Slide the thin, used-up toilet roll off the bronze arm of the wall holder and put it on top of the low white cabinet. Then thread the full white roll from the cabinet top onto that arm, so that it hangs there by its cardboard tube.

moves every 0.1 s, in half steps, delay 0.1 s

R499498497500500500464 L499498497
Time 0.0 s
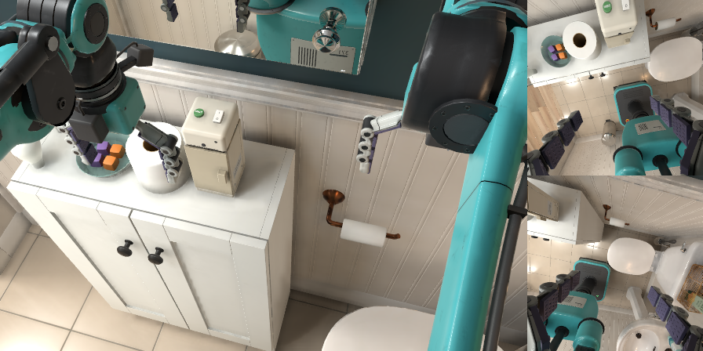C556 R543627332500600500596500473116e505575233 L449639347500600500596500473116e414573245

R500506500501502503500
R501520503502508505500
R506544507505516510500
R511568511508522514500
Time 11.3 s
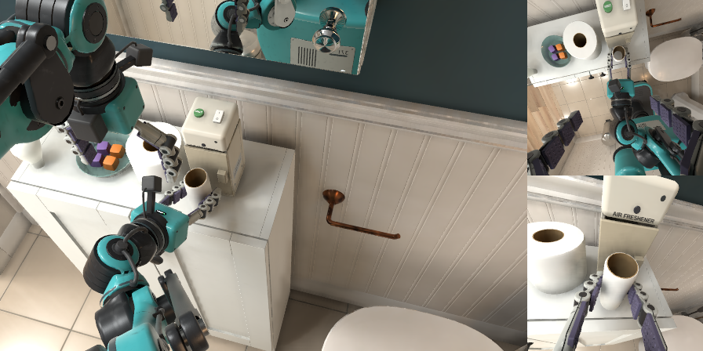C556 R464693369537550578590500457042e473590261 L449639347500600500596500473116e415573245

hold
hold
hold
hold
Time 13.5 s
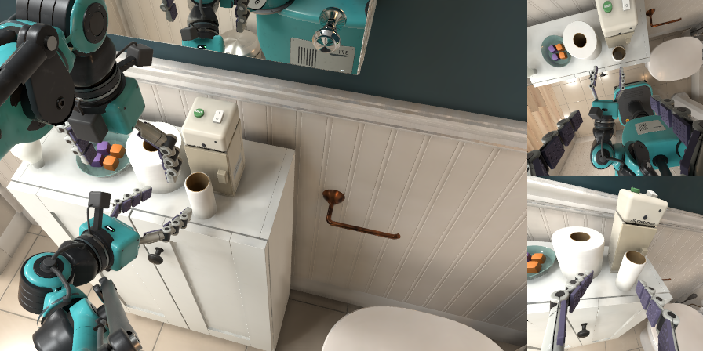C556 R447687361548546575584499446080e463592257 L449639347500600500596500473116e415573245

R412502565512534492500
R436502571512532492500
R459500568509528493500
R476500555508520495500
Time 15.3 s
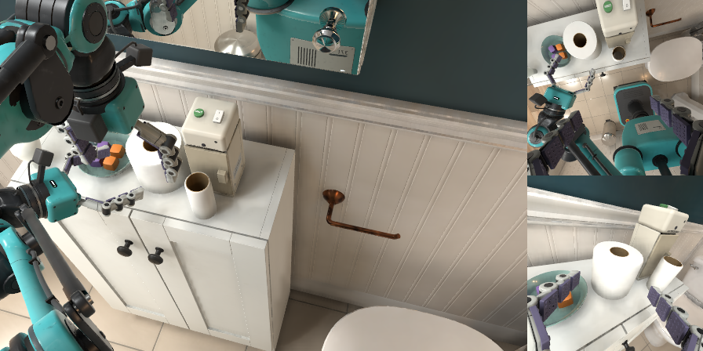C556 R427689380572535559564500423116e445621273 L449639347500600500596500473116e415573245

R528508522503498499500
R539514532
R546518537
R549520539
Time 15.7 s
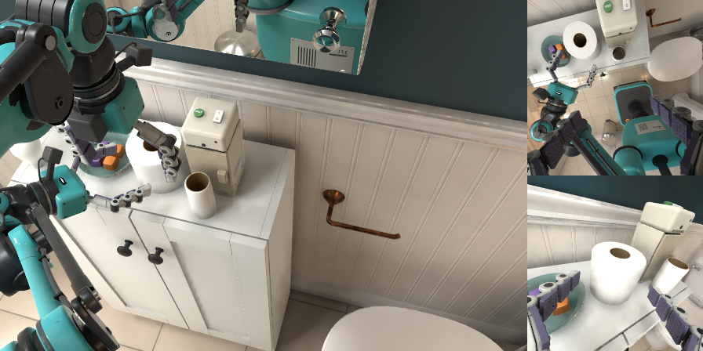C556 R431690384572534560564500423116e446622275 L449639347500600500596500473116e415573245

R548518536
R543516532
R538512528
R534510524
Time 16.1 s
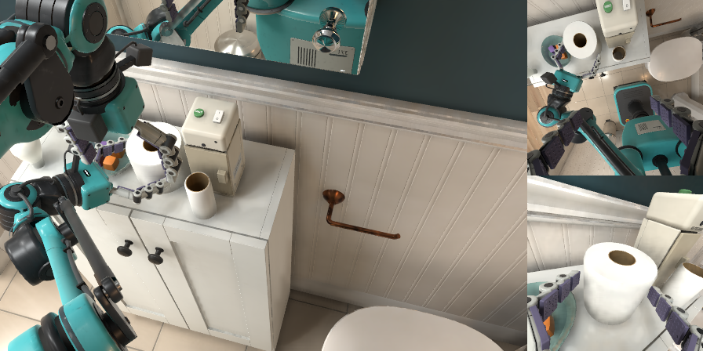C556 R439694390572534560564500423116e449624279 L449639347500600500596500473116e414573245

R525508518
R513504510500500500500
hold
hold
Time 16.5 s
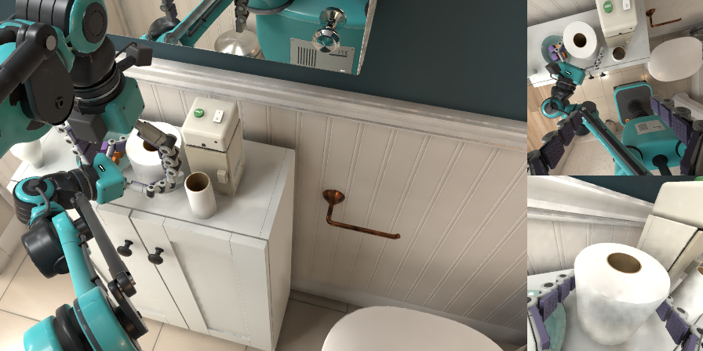C556 R443696394572534560564500423116e451626281 L449639347500600500596500473116e414573245

R503496497
hold
hold
hold
R501496498500500500473
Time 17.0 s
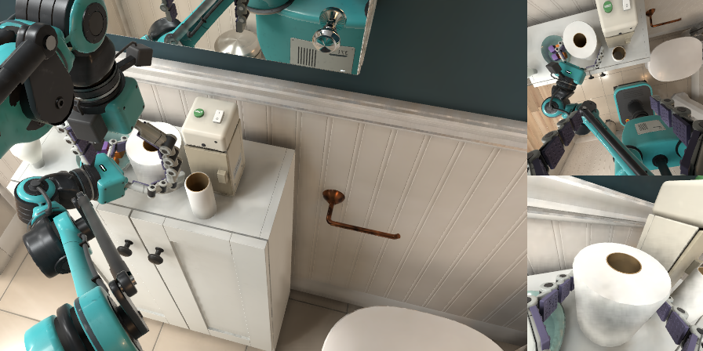C556 R444696394572534560564500423116e451626281 L449639347500600500596500473116e414573245

hold
hold
hold
R501492498
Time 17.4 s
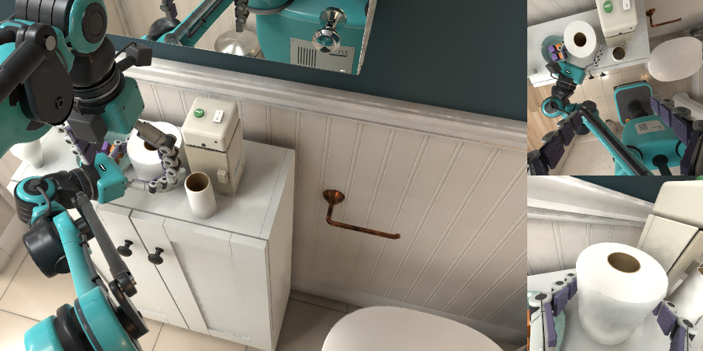C556 R443696394572534560564500423099e451626281 L449639347500600500596500473116e414573245

R501484498
R501472498
R501458496
R501454496500500500495
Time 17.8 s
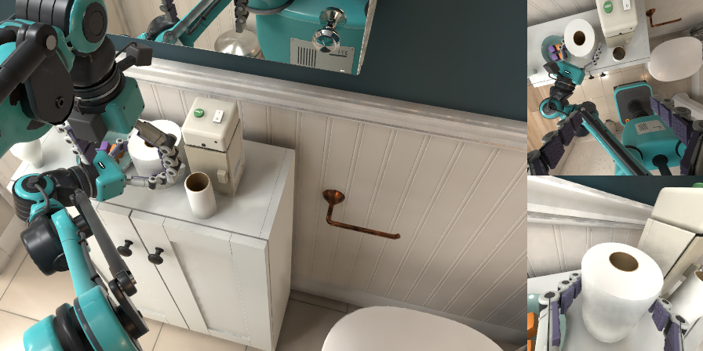C556 R443694394572534560564500423093e451625280 L449639347500600500596500473116e414573245

R501458496
R501468498
hold
hold
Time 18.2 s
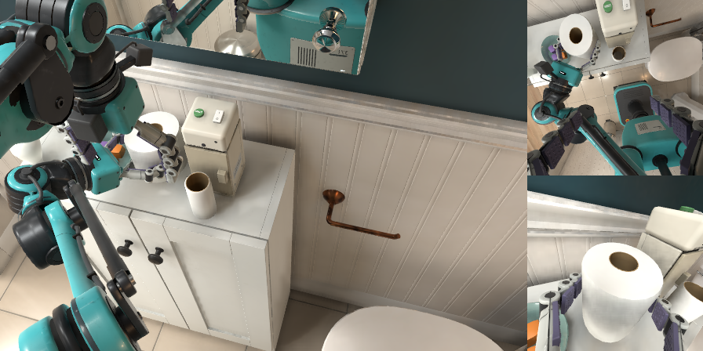C556 R443688394572534560564500423092e452621279 L449639347500600500596500473116e414573245

hold
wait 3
R498492482501500503500
R492488465502500507500
R485480440501500513500
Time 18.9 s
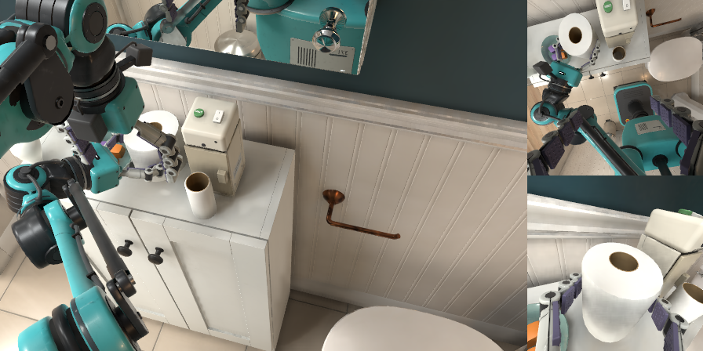C556 R443687394572534560564500423092e452621279 L449639347500600500596500473116e414573245

R478474418503500519500
R476468396504500523500
R480466381504502527500
R493466370503502531500
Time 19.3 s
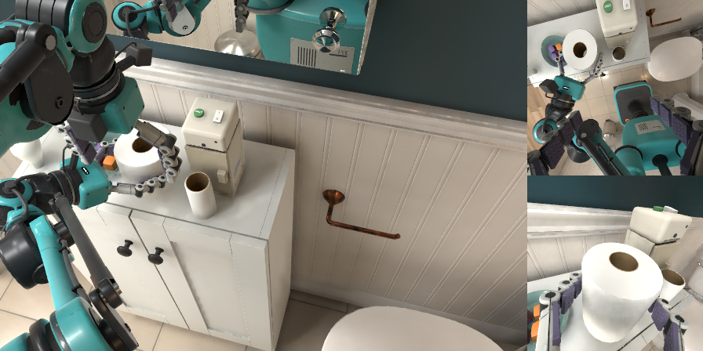C556 R440684382568540561564507424092e453610271 L448639347500600500596500473116e414573245

R511470367504504534500
R539478372503504536500
R564484381503506536500
R589494399503508536500
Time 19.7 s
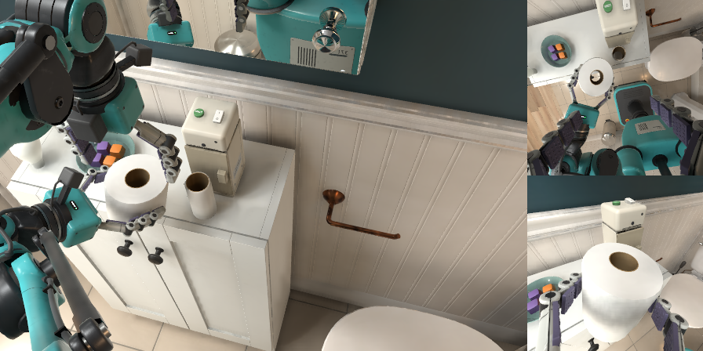C556 R441680360560550562561521424092e461593256 L448639347500600500596500473116e415573245

R606502417504508534500
R619510437504508529500
R627514451502508527500
R631518461503508525500
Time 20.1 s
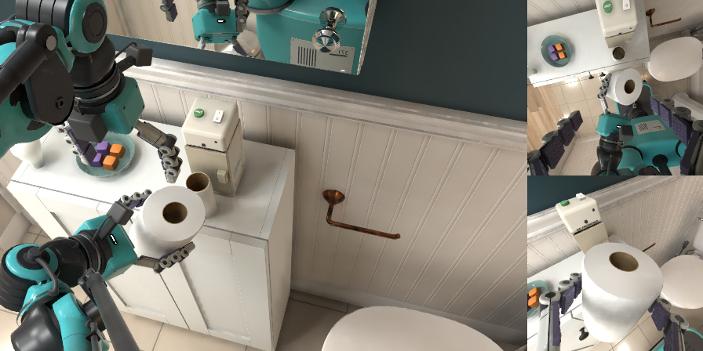C556 R457680345551560561552534422092e475581244 L449639347500600500596500473116e415573245

R633520468503508525500
R633524473504508523500
R631528478502508522500
R629532482502508522500
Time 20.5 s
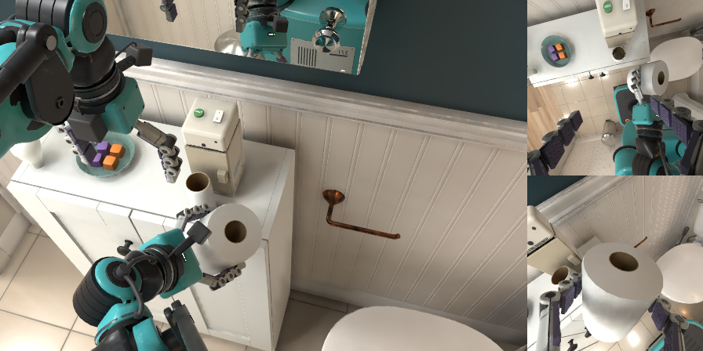C556 R479684340544566560543543421092e487576236 L449639347500600500596500473116e415573245

R630534486504506523500
R628538492504506523500
R628542496505506521500
R627548500504508523500
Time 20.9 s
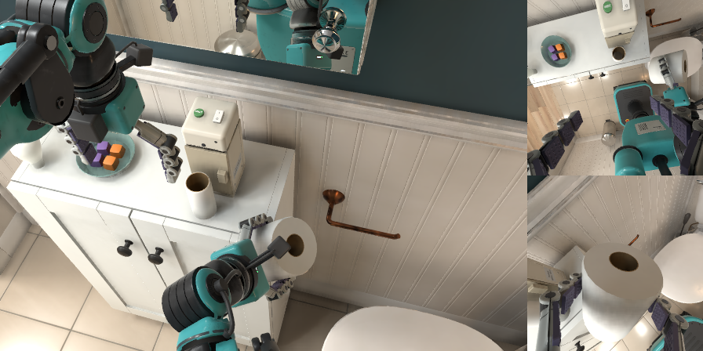C556 R501691338537571560534549420092e494575234 L449639347500600500596500473116e415573245

R625550504504508523500
R623554509504506523500
R622556513504506523500
R618560516504506523500
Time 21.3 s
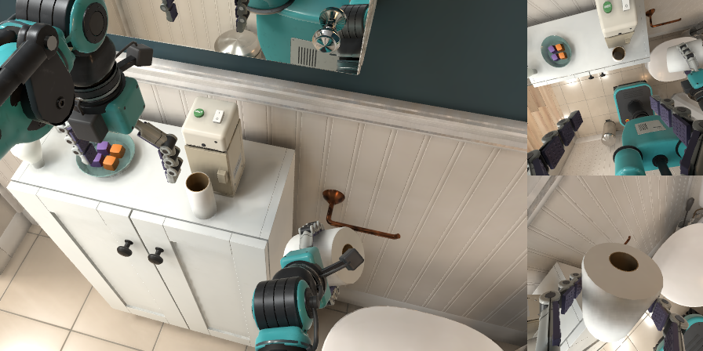C556 R523700339529574560524555420092e500577242 L449639347500600500596500473116e415573245

R618560518504506523500
R618562518505506521500
R617562520505506521500
R617562520504506523500
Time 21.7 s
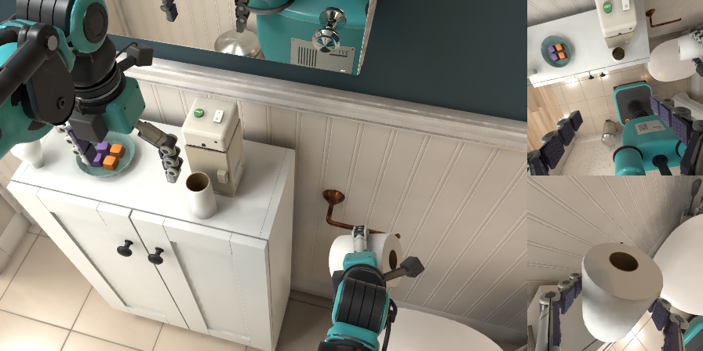C556 R543711343520576562513560421092e513584255 L449639347500600500596500473116e414573245

R616564522504504523500
R613566525505504526500
R608570531505504526500
R600574541504504527500
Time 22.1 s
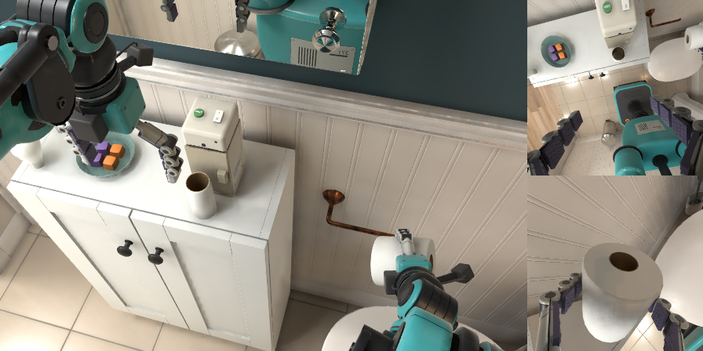C556 R562722347511577563503563423092e529595264 L449639347500600500596500473116e414573245

R590580550504502527500
R577584562505500530500
R564586568505498530500
R548582570506498528500
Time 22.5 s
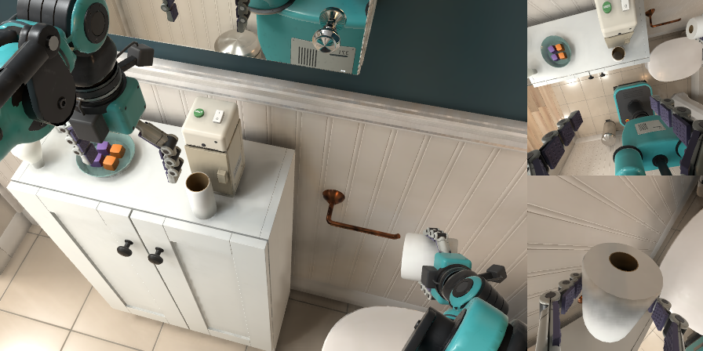C556 R578737355499576565491565424092e544611271 L449639347500600500596500473116e414573245

R536572568505498526500
R521556556505498521500
R512540541503498514500
R506520524502500507500
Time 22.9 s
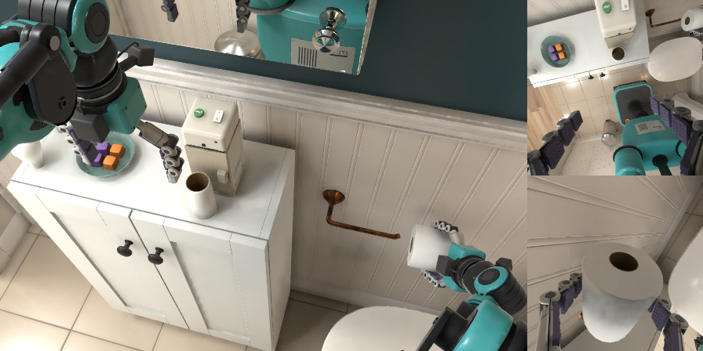C556 R586750367486573567481565426092e553630277 L449639347500600500596500473116e414573245

R500506511
hold
R498496499
hold
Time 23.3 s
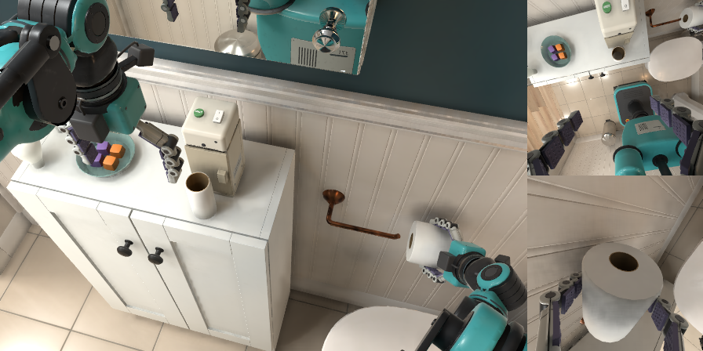C556 R586753370483572567479564426092e554635278 L449639346500600500596500473116e414573245

hold
hold
hold
R496494500
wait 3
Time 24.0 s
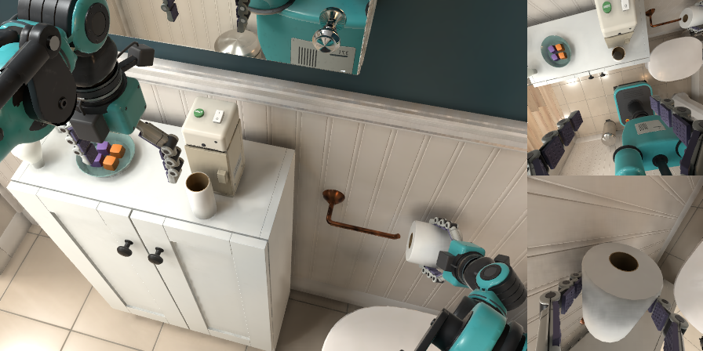C556 R586753370483572567479564426092e554635278 L449639346500600500596500473116e414573245

R484494502
R472494506
R458492509
R451492511
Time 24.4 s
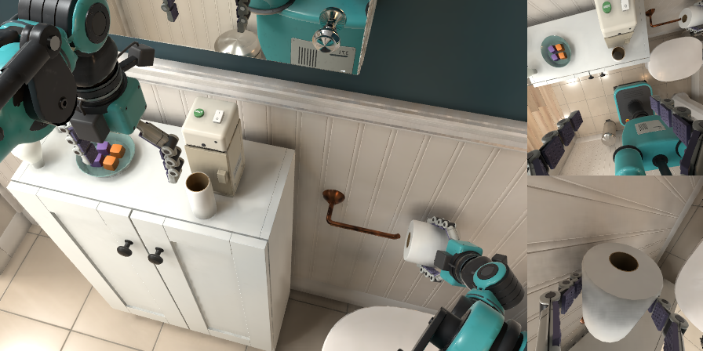C556 R583753371483572567479564426092e552634280 L449639346500600500596500473116e414573245

R448494512
R443496514
R435498518
R426496518
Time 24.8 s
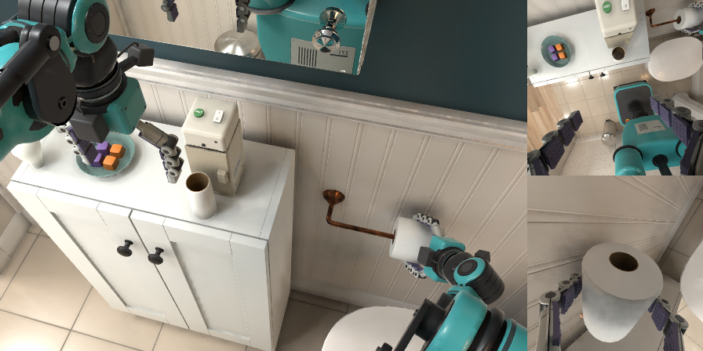C556 R576753373484572568479564426092e549633281 L449639346500600500596500473116e414573245

R421496521
R417496521
R418498522
R421498521
